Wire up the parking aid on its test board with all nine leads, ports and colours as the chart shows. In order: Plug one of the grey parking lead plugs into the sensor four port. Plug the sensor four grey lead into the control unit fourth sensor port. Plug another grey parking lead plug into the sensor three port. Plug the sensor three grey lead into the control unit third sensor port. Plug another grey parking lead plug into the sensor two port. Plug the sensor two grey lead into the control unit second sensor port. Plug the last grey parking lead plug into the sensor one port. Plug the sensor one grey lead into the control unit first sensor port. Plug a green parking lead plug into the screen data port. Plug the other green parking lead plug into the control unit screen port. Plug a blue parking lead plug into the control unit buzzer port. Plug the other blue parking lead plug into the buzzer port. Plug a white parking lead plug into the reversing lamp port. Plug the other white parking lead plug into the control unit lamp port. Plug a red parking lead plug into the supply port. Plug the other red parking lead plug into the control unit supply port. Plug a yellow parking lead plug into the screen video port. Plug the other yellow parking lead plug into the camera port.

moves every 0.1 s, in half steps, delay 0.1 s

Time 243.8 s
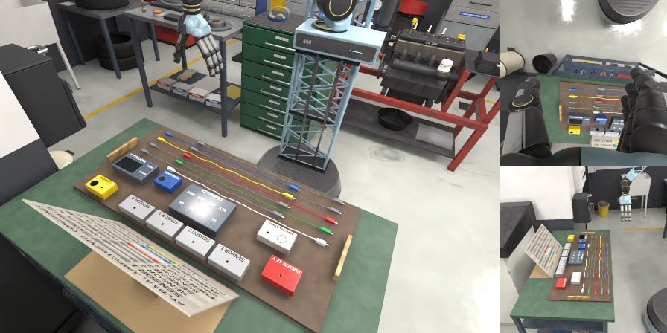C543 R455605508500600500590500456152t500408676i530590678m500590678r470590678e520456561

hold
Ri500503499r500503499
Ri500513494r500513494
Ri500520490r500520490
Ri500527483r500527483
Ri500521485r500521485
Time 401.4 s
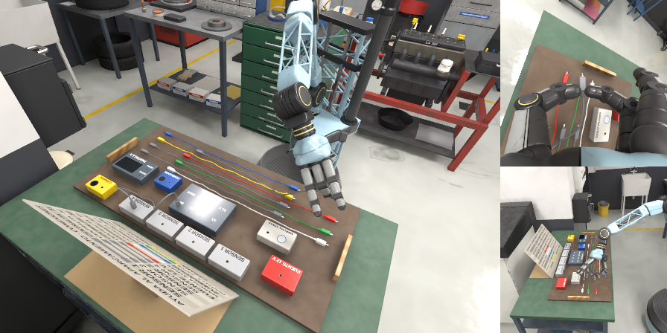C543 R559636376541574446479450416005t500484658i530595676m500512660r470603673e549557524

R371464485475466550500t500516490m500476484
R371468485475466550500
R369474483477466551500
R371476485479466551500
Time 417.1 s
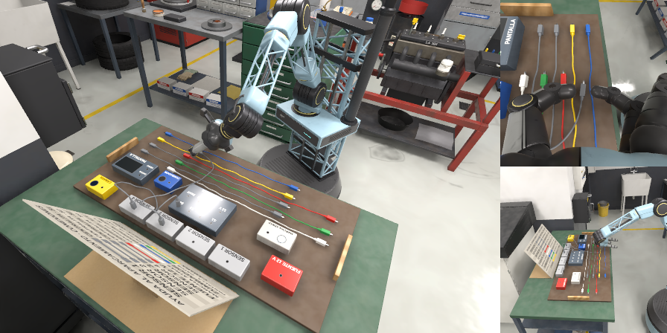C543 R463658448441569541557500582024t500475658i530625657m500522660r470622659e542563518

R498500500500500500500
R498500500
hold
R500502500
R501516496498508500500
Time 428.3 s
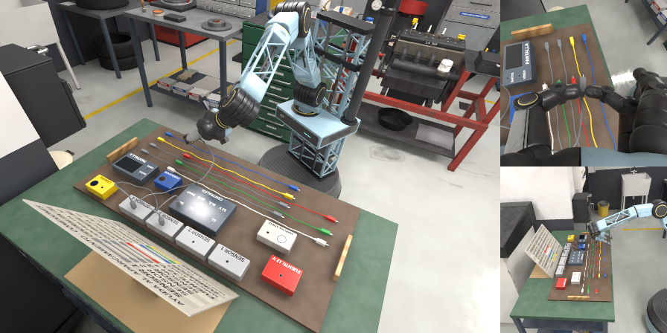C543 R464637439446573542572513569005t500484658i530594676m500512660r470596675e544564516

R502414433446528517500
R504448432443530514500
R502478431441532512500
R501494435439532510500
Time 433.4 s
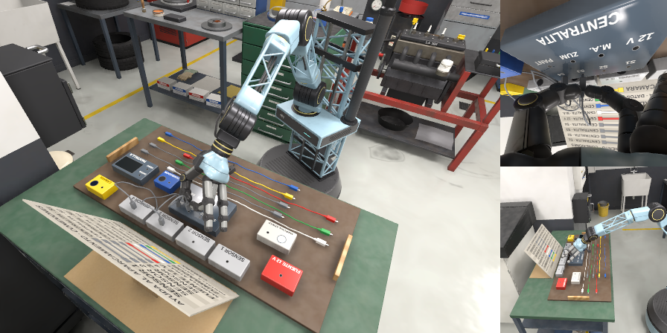C543 R466653374452574453565493424005t500484658i530624658m500512660r470624657e544569508

R500504500i500492506r500492506
R500512500i500492506r500492506
R502518500i500492506r500492506
R502522498i500492505r500492505
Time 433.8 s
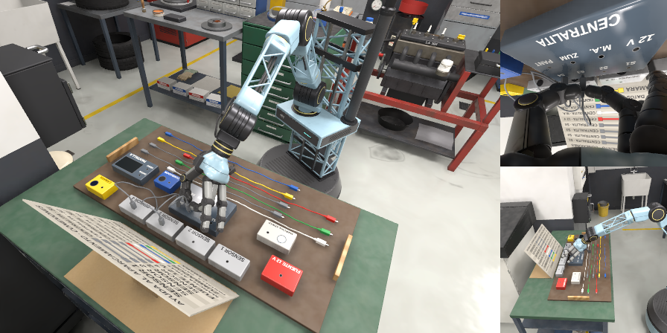C543 R466654374452574452565493424005t500484658i530613667m500512660r470613666e544569508

R500524498t500516491i500492505r500492505
R498522498i500492505r500492505
R498520498i500492505r500492505
Rr500492505
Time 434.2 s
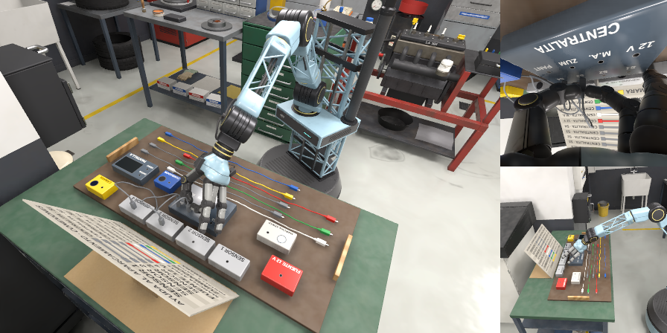C543 R466656374452574452565493424005t500484658i530608670m500512660r470603672e544569507

hold
hold
R498508498502500500500t500508496i500496502m500486493r500500499
R498504498t500499500i500501500m500499500r500502499
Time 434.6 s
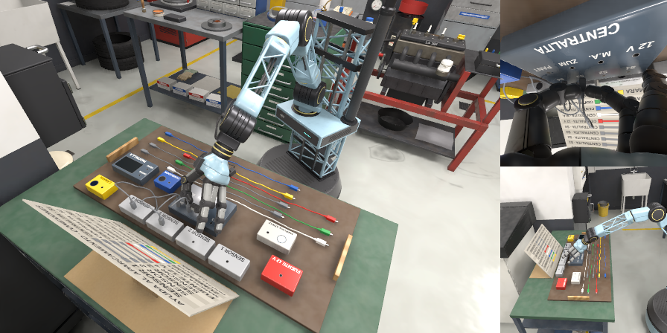C543 R466656374453574452565492424005t500484658i530607670m500512660r470598675e543569508

Ri500501500m500501500
R502500500t500499500i500499500r500502499
R508480510t500499500i500497501m500501500
R520454522t500498500i500498501m500501500
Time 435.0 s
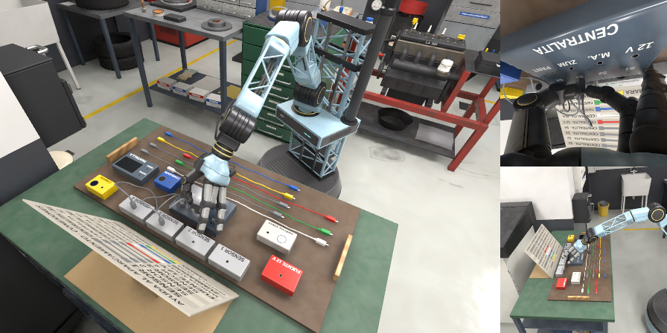C543 R467655374453574452565493424007t500483658i530607670m500513660r470600674e544568508

R531426532t500495500i500503498m500506500r500505497
R540410536500500498500t500492500i500510493m500509500r500514491
R559408543499506484500t500494500i500513490r500516490
R579420548497514469500t500497500i500512491r500516489
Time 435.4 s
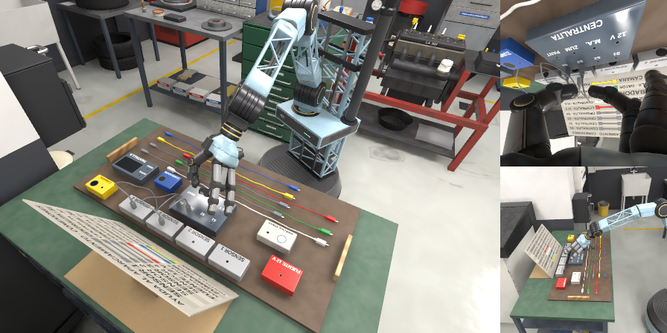C543 R474641380453574452565492424019t500477658i530613666m500519660r470609669e549562515

R591446549496520453500i500508493r500511491
R593472547498524443500i500504496
R590488544499526439500i500502498r500504496
R590494544501528439500i500502498
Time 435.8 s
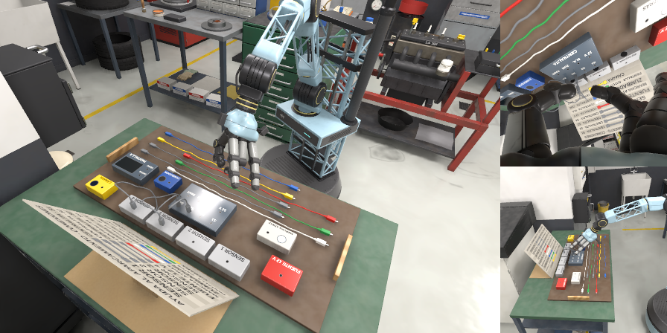C543 R493631390473585455546471416023t500475657i530623658m500522661r470619662e552554527

R590496542505528438500r500505496
R588498542507528438500r500505496
R586498542511528439500
R588498544513528439500
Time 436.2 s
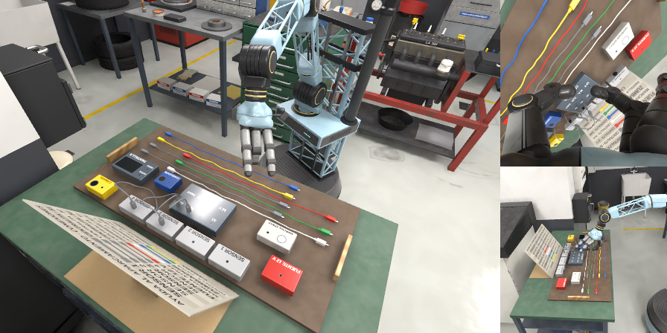C543 R514630400505592460509460409023t500475658i530624657m500522661r470623658e552551535

R586502542517530440500
R588506542519530440500
R590510542521528441500
R592516545523526441500
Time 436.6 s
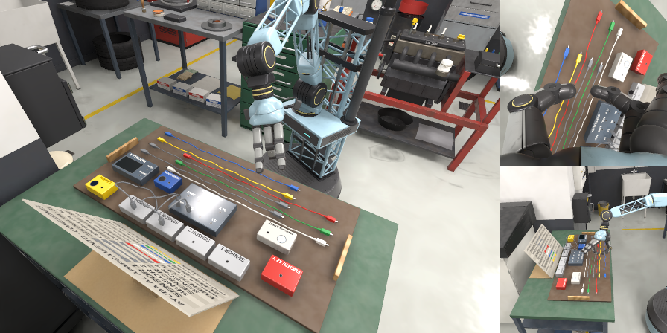C543 R531631408530589466479471406023t500475658i530624657m500522661r470623658e552550537

R595524547527526442500
R597534548528524444500
R599550548529522448500
R594564545526518456500
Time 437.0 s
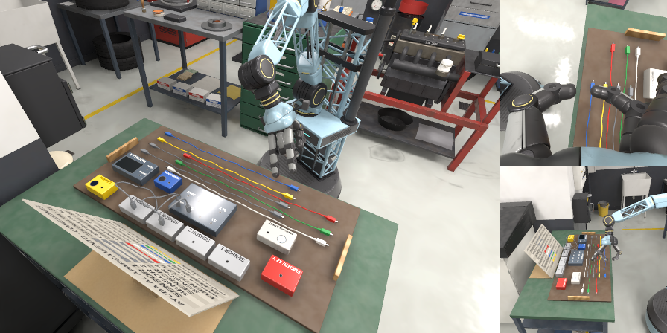C543 R554637419559576474455505411023t500475658i530624657m500522661r470623658e552550540

R577572536520512469500r500502498
R554568528512506480500
R530556515
R509542506
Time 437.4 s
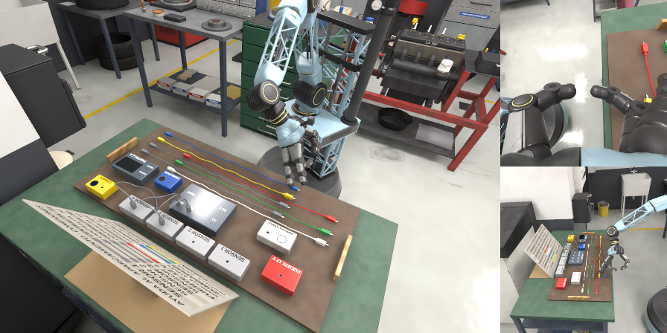C543 R566651424569568477452520415023t500475658i530624657m500522661r470623659e550551539

R502530502
R500522502
R508510514
R514504527
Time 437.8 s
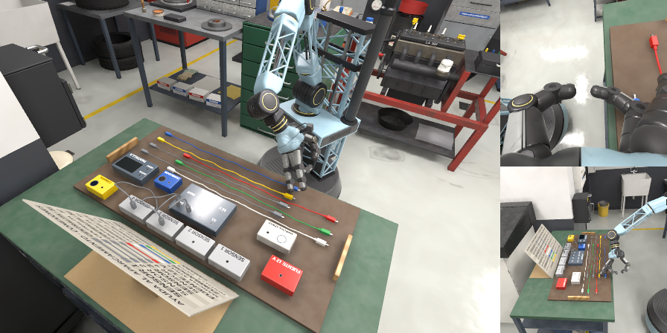C543 R566655425569568477452520415023t500475658i530624657m500522661r470624658e549552537

R520500534r500499501
R519498532
R511484518
R498470502
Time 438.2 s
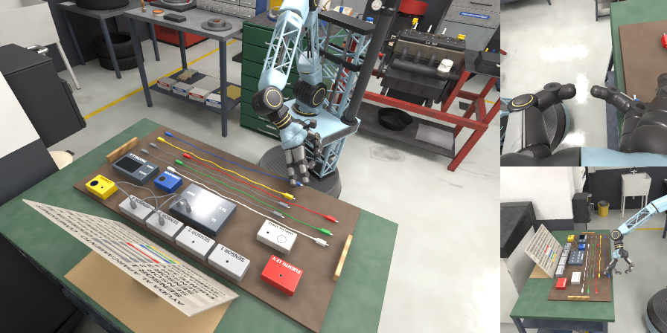C543 R570655431569568477452520415023t500475658i530624657m500522661r470624658e553549542

R481462482r500501499
R465464469
R445476454
R433494443
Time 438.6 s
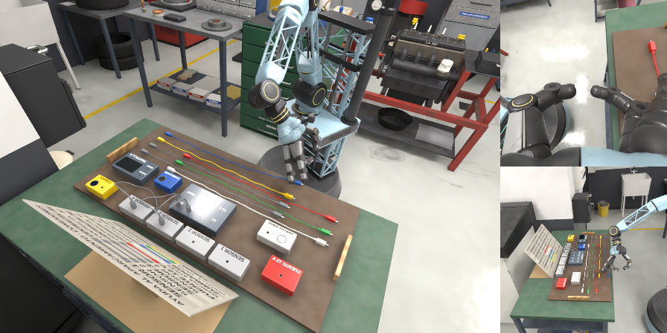C543 R563647426569568477452520415023t500475658i530624657m500522661r470623658e550550540

R434512446
R449524456
R474530475
R492534490
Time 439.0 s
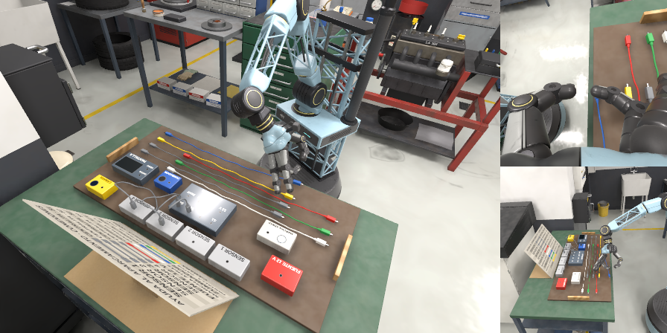C543 R552651416570568478452521415023t500475658i530624657m500522661r470623658e541557531

R502528502
R502520502
R512510502
R524504504r500502498
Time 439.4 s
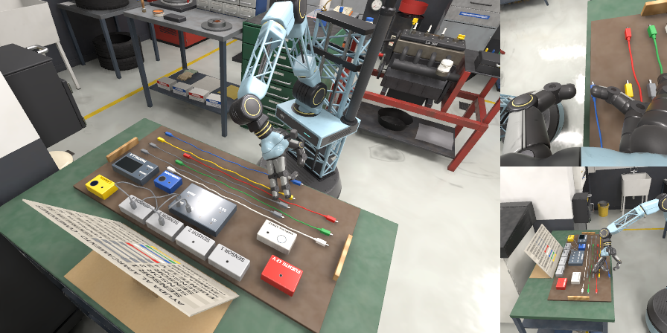C543 R553656417569568477452520415023t500475658i530624657m500522661r470624658e540558531

R534502504r500502498
R535500506r500501499
R530500511r500501499
R523500518
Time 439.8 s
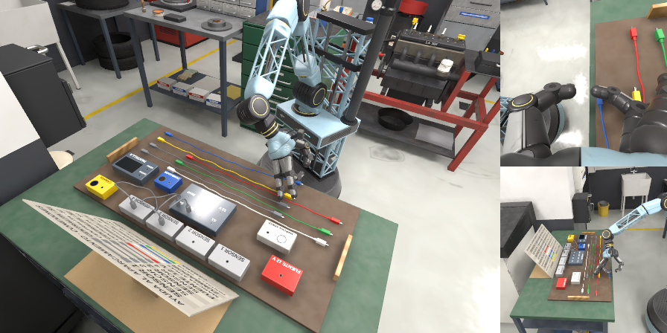C543 R559656418569569477451520415023t500475658i530624657m500522661r470626656e543556532

R519500520r500502498
R520500522
R520500522r500502498
R519496522r500498501
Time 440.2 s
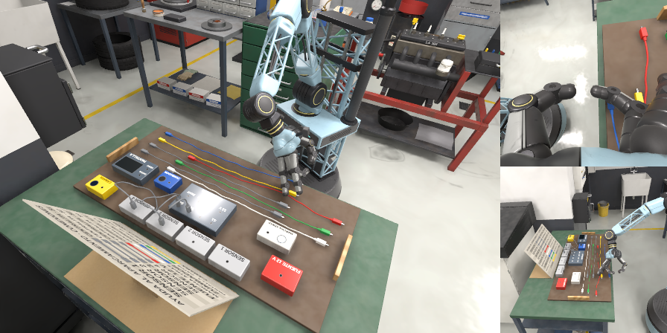C543 R563656422569568477451520415023t500475658i530624657m500522661r470628654e546553535

R508480510r500497502
R502466500r500497501
R496472497r500501499
Rr500503497
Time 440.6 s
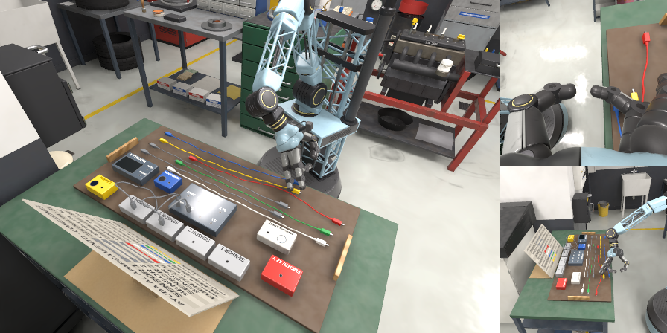C543 R565651423569568477452520415023t500475658i530624657m500522661r470621661e549552538

Rr500503497
hold
R497496495r500503497
R482480476496500501500r500503497
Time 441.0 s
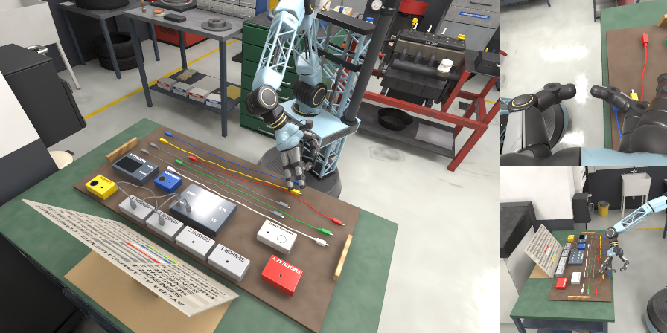C543 R564651423569568477452520415023t500475658i530624657m500522661r470619662e548552537

R462466453489500506500r500503497
R440472428482500511500r500503497
R425488409476500512500r500503497
R418504400473500514500
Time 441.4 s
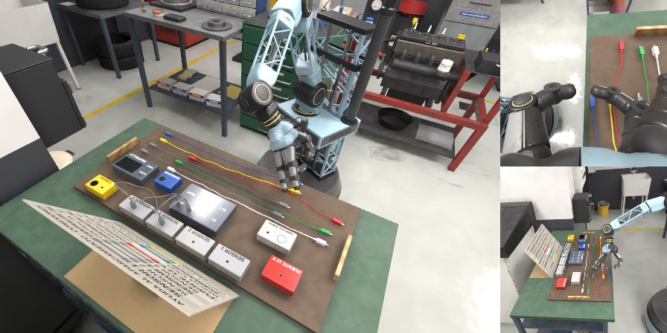C543 R553646409565569470451508413023t500475658i530624657m500522661r470616664e543556532

R419516404473502514500r500505496
R431532419478502512500
R444548435484502509500r500506495
R463550457489502506500r500505496
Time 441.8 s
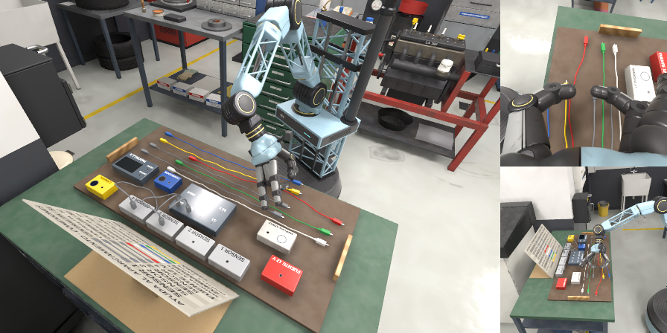C543 R539652392560569460452491413023t500475658i530624657m500522661r470620661e534565523

R480544474r500504496
R490526490r500503497
hold
hold
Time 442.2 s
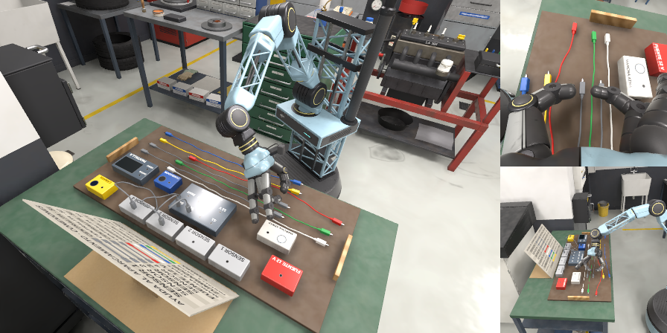C543 R536658388559569458451488413023t500475658i530624657m500522661r470624657e530568520

hold
hold
R500518498500510502500
R503534496500516502500
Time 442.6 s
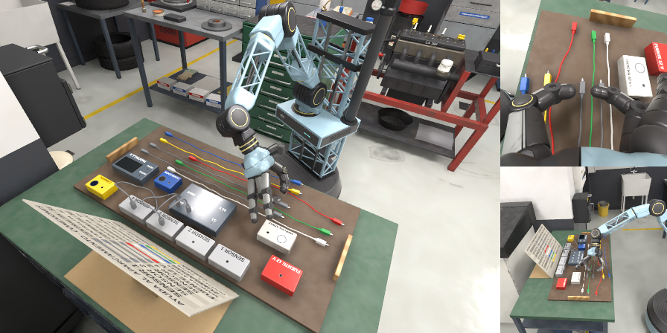C543 R536659388557569456449488415023t500475658i530624657m500522661r470624657e531567521

R504542499500514500500
R500536500
R500524500
hold
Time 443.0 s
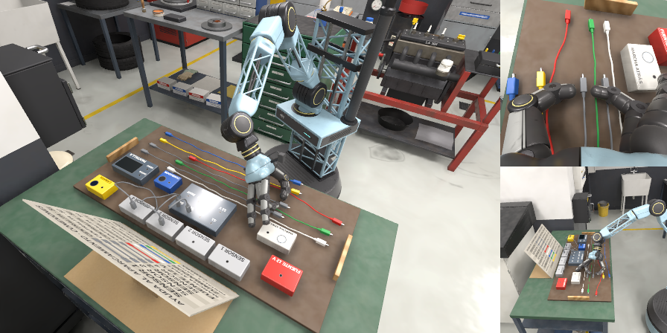C543 R536666388555569453444488418023t500476657i530624657m500522661r470625657e530568520

hold
R500502500
Rt500500501
hold
Rt500501501m500498500
Rt500505500m500494499
hold
Rm500495500
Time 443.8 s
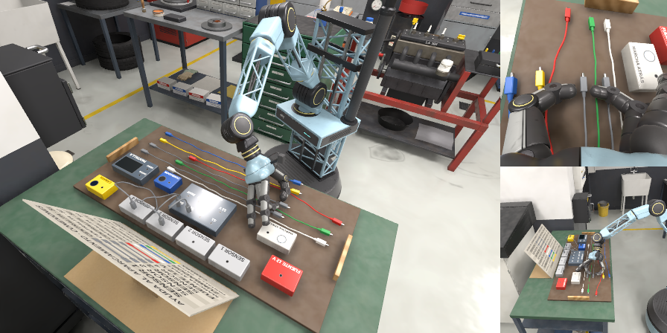C543 R536666388555569453444488418018t500478658i530624657m500518660r470625657e530568520

Rt500503500m500495500
Rt500503500m500495500
Rt500504500m500499500
Rt500504500m500501500
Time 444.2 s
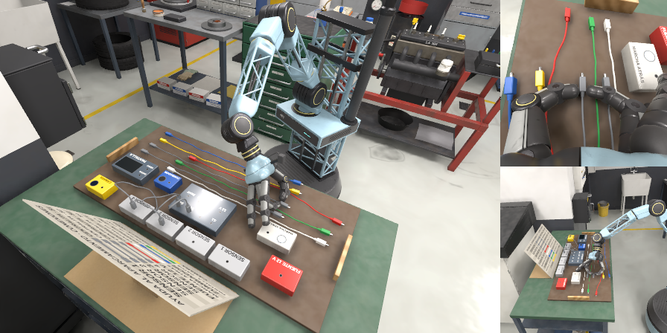C543 R536666388554569453444488418009t500481658i530624657m500513660r470625657e530568520

Rt500502499i500499501m500495498r500499501
Rt500507496i500497503m500485492r500494505
Rt500512492i500494505m500477485r500493506
Rt500514491i500492506m500477485r500493506
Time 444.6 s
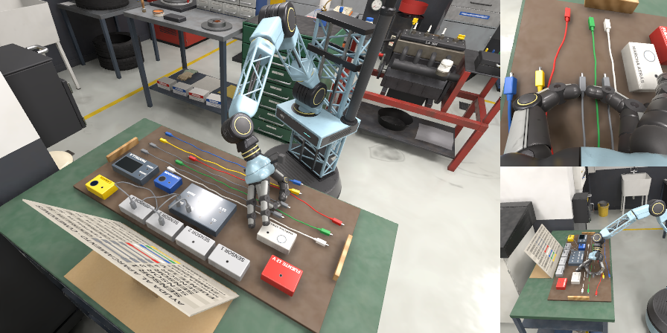C543 R536666388554569453444488418006t500483658i530623658m500512659r470623658e530568520

R500500500t500515491i500492506m500477485r500492506
R502494500i500492506r500492506
R502488500i500492505r500492506
R504480501i500492505r500492506
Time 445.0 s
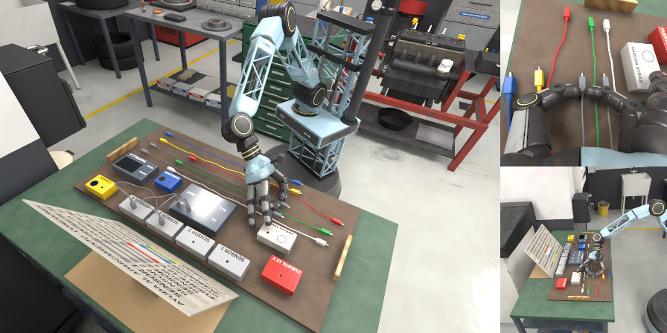C543 R536665388554569452444487418005t500483658i530613666m500511659r470618662e531567521

R502474498t500514492i500492505m500478487r500492505
R502468498t500510494i500492505m500483491r500492505
R502468498t500507496i500492504m500489494r500492505
R502474498i500492504m500489494r500492505
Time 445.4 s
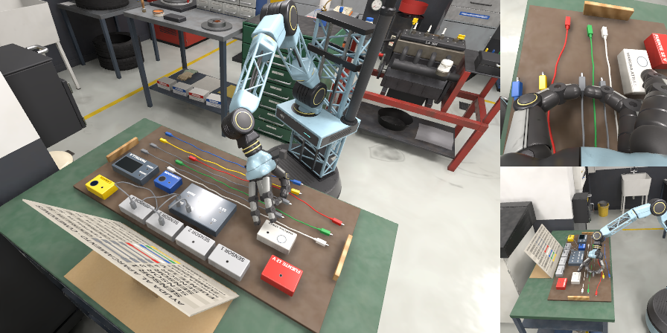C543 R536660388554569453444488418005t500483658i530603672m500511660r470608669e532566522

R502482498i500494503r500492505
R500492500i500495503r500491504
hold
Rr500495502
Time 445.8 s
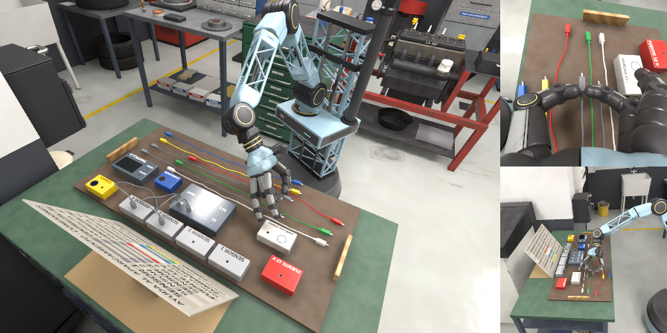C543 R537657387554569453444488418005t500483658i530596675m500511660r470599674e533565522

hold
R502496498498498502500
R516478491495496505500
R531460483492492511500
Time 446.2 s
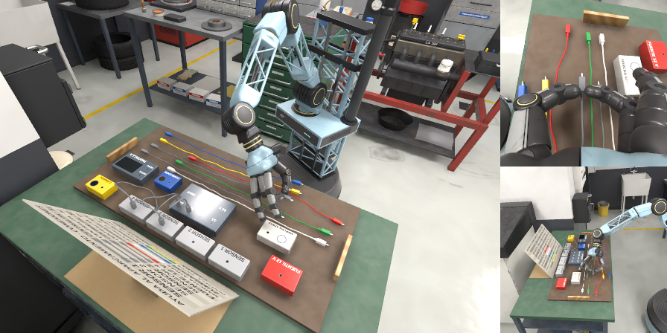C543 R538655387554569452445486417005t500483658i530594676m500511660r470594676e534565522

R550454472484484522500t500508495m500488493
R551458464474476532500t500507495m500489494
R529468461469470539500t500508495m500488493
R496476463468468543500t500510494m500486492
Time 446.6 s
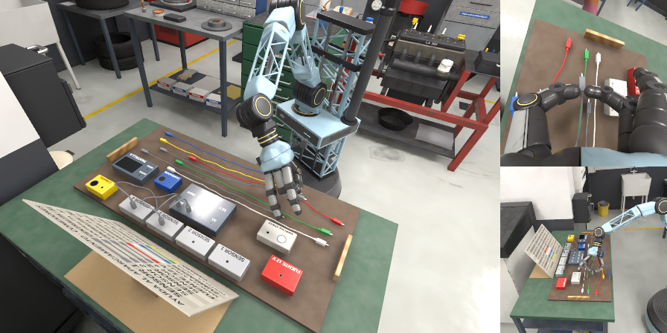C543 R546647380547572449464463414005t500483658i530594676m500511660r470594676e540562522

R462484465470468545500t500511493m500483490e503504492
R445486468469466547500t500513492m500481488e495508491
R433490468471464548500t500514491m500479486
R424492470473466548500t500515490m500477485
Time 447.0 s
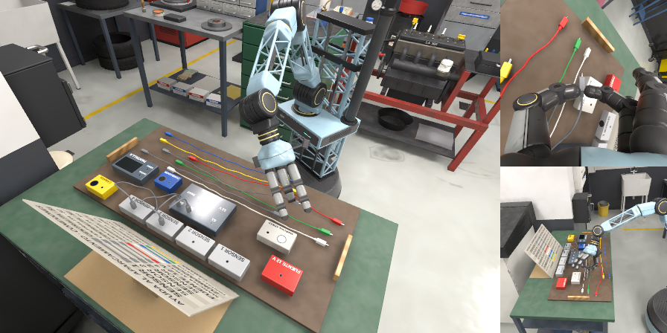C543 R536644373536574444502439421005t500483658i530594676m500511660r470594676e538564520

R420494470475466548500
R422494470475466550500t500516490m500476485
R420498470477464551500
R420496470479466551500
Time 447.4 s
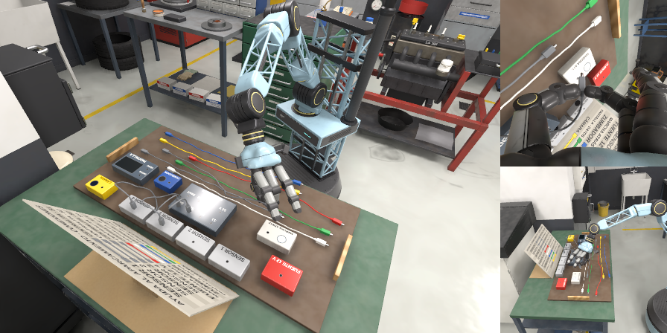C543 R519643366525575439544435438005t500483658i530594676m500511660r470594676e533568518

R418496469481466551500
R420496470480466553500
R420498470482466554500
R420500470484466554500
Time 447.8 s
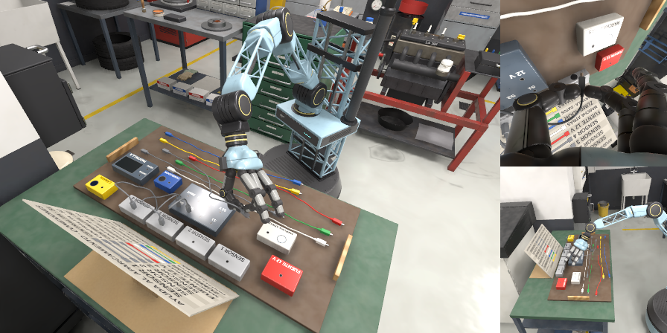C543 R502643360513574434579452462005t500483658i530594676m500511660r470594676e527574515

R416504467486466554500
R410508468489468553500
R410516468490472547500t500517490m500475483
R416522467493478539500
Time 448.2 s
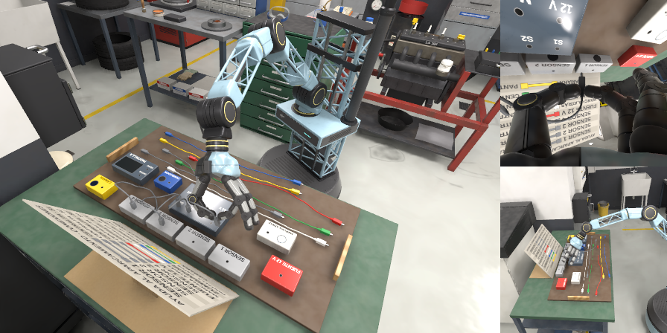C543 R484644353503571430597482486005t500483658i530594676m500511660r470594676e519582511

R432526474495486526500
R453524481498494514500
R473514491497500506500
Rt500514492i500499500m500479487r500499501
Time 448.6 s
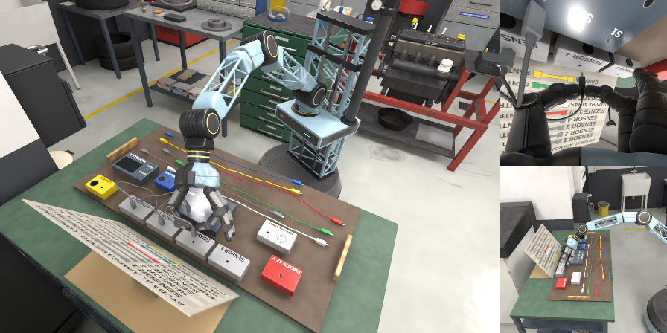C543 R473649349499570429600495493005t500483658i530594676m500511660r470594676e515590506

R500500500t500511494i500496502m500484491r500496502
Rt500509495i500498501m500487493r500497501
Rr500499500
Ri500502499r500502499
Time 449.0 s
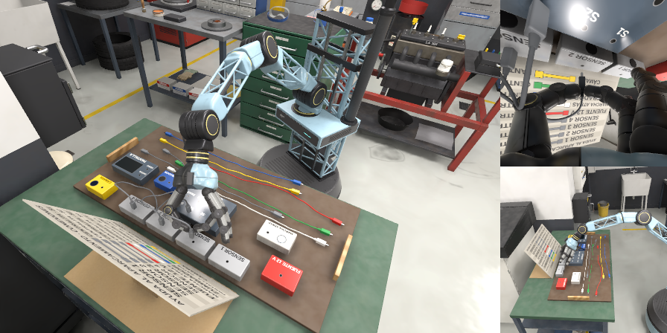C543 R473649349498570428600495493005t500483658i530592677m500511660r470592677e515590506

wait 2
R502510500
R502520498
R500522498
R500516500
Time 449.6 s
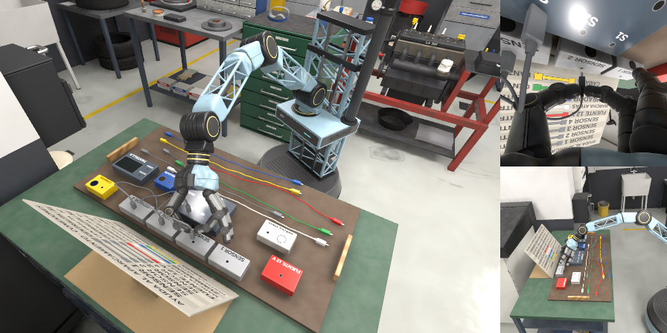C543 R473652348498570428600495492005t500483658i530593677m500511660r470593677e514591506

R500510502
R500510500
R500510500i500501500m500486492r500501500
Rt500511494m500483490
